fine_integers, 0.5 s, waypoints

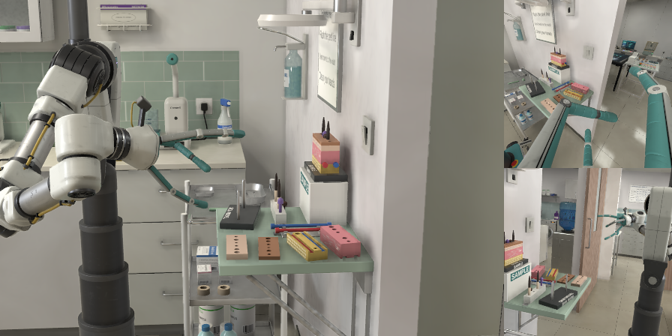R 368 -483 318, 71 66 -25, 54 -74 -40, 152, tips 0 51 158, 85 49 199, -85 49 199. Base. Camera 518 -1808 611, -5 97 -23, 100 5 0
36828,-48333,31810,-20310,-3241,-13295,15191,0,5086,15758,8501,4896,19871,-8500,4896,19871,0,0,0

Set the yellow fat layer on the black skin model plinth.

47419,-33163,21668,-21955,326,-10322,15370,0,5290,15430,8521,4896,19862,-8521,4896,19862,3,-22,-1
